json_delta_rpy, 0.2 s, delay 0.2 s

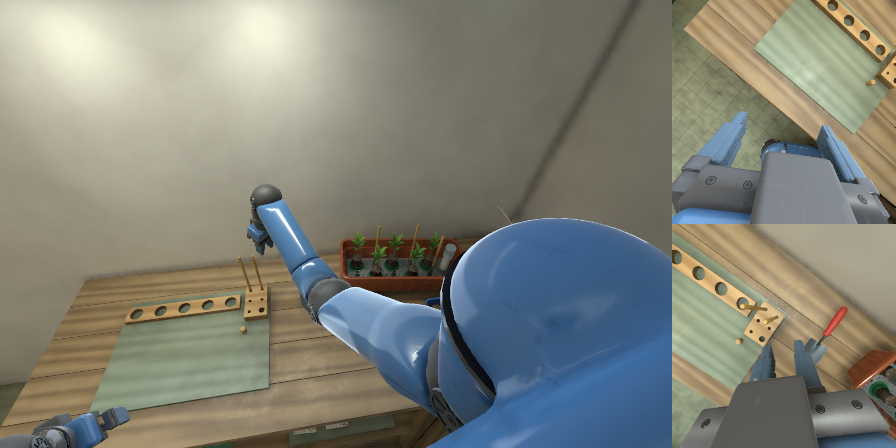R 716 -261 283, 25 7 -97, 27 -96 0, 28. L 469 221 312, 43 0 -91, 0 -100 0, 94. Base. Camera 95 -52 956, 57 -46 -68, -62 -78 0

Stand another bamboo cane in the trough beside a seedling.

{"right": {"position": {"x": 1.3, "y": 2.8, "z": -1.6}, "rotation": {"roll": 0.1, "pitch": 0.0, "yaw": 0.2}}}
